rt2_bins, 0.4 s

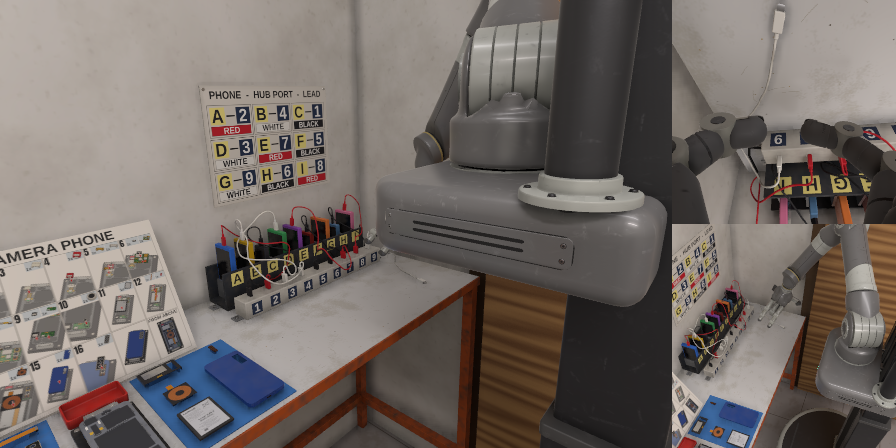R 486 -396 898, 30 -4 -95, 17 98 1, 27, tips 0 -26 157, 30 125 156, 0 24 160, -30 125 157. Base. Camera -153 535 1267, 68 -68 -27, -72 -70 -4

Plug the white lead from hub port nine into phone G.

0 79 139 121 135 163 111 209 128 128 128 128 128 128 128 128 128 128 128 128 128 128 128
